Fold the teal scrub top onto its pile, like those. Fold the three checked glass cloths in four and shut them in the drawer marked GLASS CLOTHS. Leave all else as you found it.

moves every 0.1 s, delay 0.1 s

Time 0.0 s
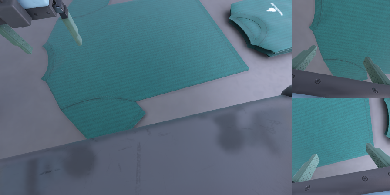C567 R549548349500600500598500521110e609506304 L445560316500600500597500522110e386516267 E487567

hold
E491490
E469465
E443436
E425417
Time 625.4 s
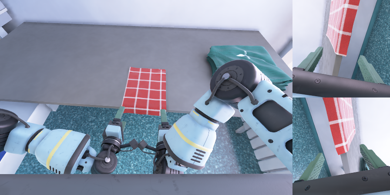C554 R520626320502527596500404527084e557555303 L476626324513528595496596473083e401577285 E500554

R502502523e520503500 L502502524
R502501523e519503500 L502501523
R501501517e515502500 L501501516
R500499509500500500497e511503499 L501500509500500500497
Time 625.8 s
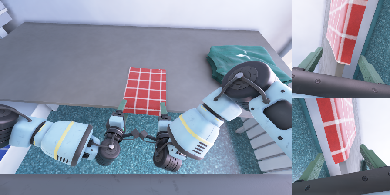C554 R521627331502527596500404527084e566556303 L477627335514528595496596473083e403574288 E500554

R500497504e509502499 L500496504500500500497
R501495501e509501499 L500495501
R500494499e509502499 L500494500
R500495499500500500495e508502499 L500495499500500500496
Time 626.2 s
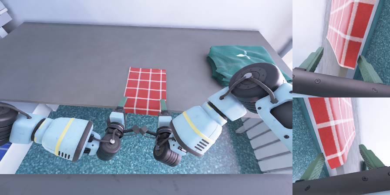C554 R521625333502527596500404527081e570557303 L477626337514528595496596473080e403573288 E500554

R500496498e507503499 L499496498
R499496497500500500497e507504499 L500497496500500500497
R500498496e506506498 L500498495
R500498495500500500494e506506498 L499498495500500500494
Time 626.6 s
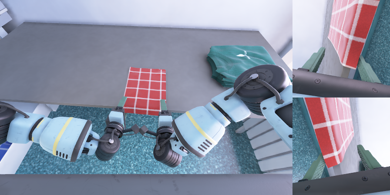C554 R521623331503528596500404528073e573559302 L477624335514528595496596473073e402572288 E500554

R499498495e506507497 L499498496
R500499496500500500494e506507497 L500499496500500500494
R500499496e505506497 L500499496
R499500496500500500489e505507497 L500500496500500500489
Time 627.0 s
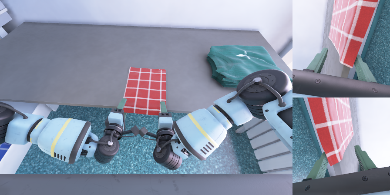C554 R521623330503528596500404528061e575561301 L477623334514528595496596473061e401572288 E500554

R499500497e505507497 L499500497
R500500497500500501489e506507497 L499501497500500500489
R500500498e506507497 L500500498
R500501498501500500489e505507497 L500500498500500500489
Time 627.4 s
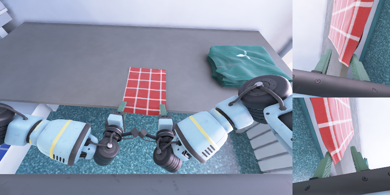C554 R521623328502528596501404528039e578565300 L477623332514528595496596473039e401573287 E500554

R500501498e505508496 L500500498
Re505506497
R500500499 L500501499
hold
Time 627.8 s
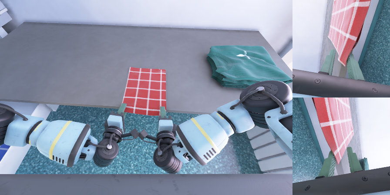C554 R521623327503527596501404527028e580567298 L477623331514528595496596473028e401573287 E500554

hold
hold
R500502500500500500495e504503498 L500500500500500500494
R500503500499499500489e506507496 L500501500500500500489
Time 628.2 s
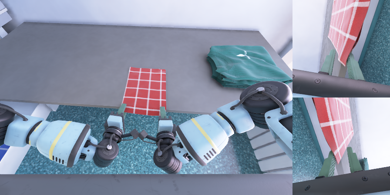C554 R521623327502527596500404527022e580568298 L477623331514528595496596473024e401573287 E500554

Re506507496 L500502499
R500502501500500500495e505507496 L500502499500500500494
R500502501e504507495 L500502500
R500502500500500500496e505507495 L501502500500500500497
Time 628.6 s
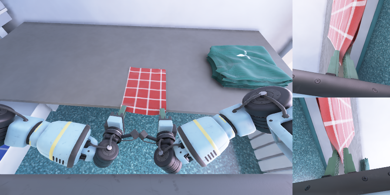C554 R521624327502528596500404528012e583571296 L477624331514528595496596473011e401574287 E500554

Re505507496
R500502500500500500495 L500501499500500500495
Re505506495
hold
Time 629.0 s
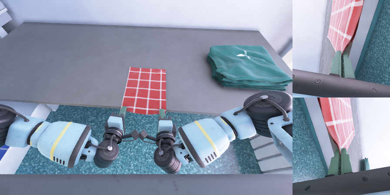C554 R521624328502527596500404527003e584574294 L477624331514527595496596473003e401574287 E500554

hold
hold
L500501500
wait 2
R500494499497500500500 L500494500498500501500
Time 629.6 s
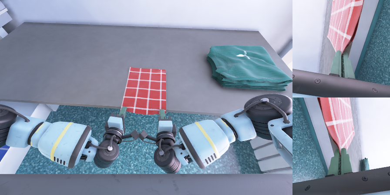C554 R521625328502527596500404527003e585575294 L477625331514527595496596473003e402574287 E500554

R500487498494500501500 L500486500495500501500
R500482500491500501500 L500480502492499501500
R500480501489500500500 L500480502490499502500
R500477504488501500500 L500478504488500502500e495475508
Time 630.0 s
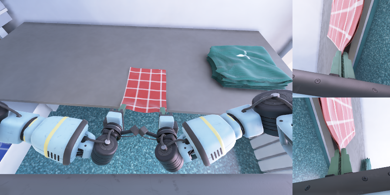C554 R521618327502539592501408539003e589569295 L477617331512538592494592462003e399568289 E500554

R500476506487501500500 L500476507487500502500
R500475507486500500500 L501475508487499502500
R501474507486500501500 L501475507486499502500
R501474507487500502500 L500475507486500501500
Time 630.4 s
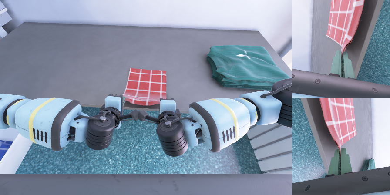C554 R521608330502555583502416555003e592562297 L477608334511554584492584447003e397559291 E500554

R500475506487500502500 L500474506486500500500
R500474506487500502500e507477502 L500474506486500500500e498470504
R501474507487500502500e507476502 L501474506486500500500
R501473506486500502500 L501474506486500500500
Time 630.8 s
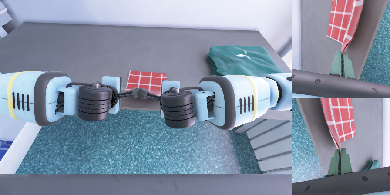C554 R521595333500572569504431572003e597550298 L477595337511572569492570429003e396543293 E500554

R501473506486500503500 L500473506486500500500
R500472505487500503500 L500473506487500500500
R500472505487500502500 L500473505487500500500
R500472504487500501500 L501472504487500500500
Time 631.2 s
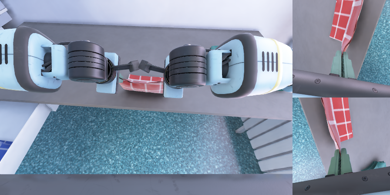C554 R521582335497585553507447585003e599542298 L478582339511584553492554416003e396534294 E500554

R500472504489500501500 L501471503488500500500
R500471504490500501500 L500471503490499501500
R500470503491500500500 L500471504491499502500e509481503
R500470503492501500500 L500470504492500502500e509480503
